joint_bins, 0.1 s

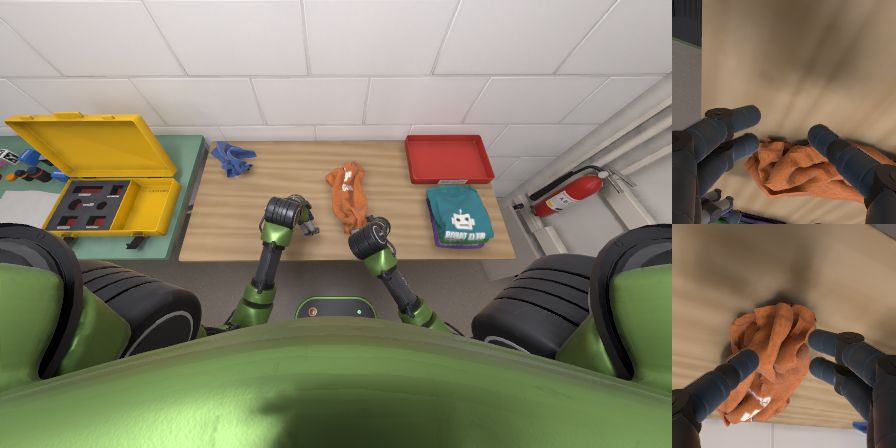R joints -36 -20 128 -42 -89 -81, 396 -95 102, 37 21 -91, -48 88 0, 36, tips 0 -27 145, 12 26 146, -12 26 146. L joints -17 -13 125 -7 -74 -142, 419 86 102, 0 -30 -95, 97 24 -8, 35, tips 0 26 146, 12 -25 147, -12 -26 146. Torso joints 657. Base. Head 0 66. Camera 91 0 839, 41 0 -91, 0 -100 0

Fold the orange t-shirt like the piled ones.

129 129 127 128 129 124 69 128 130 128 128 126 128 128 126 128 128 128 128 128 128 128 72 128 128 128 128 128 128 128 128 128 128 128 128 128 128 128
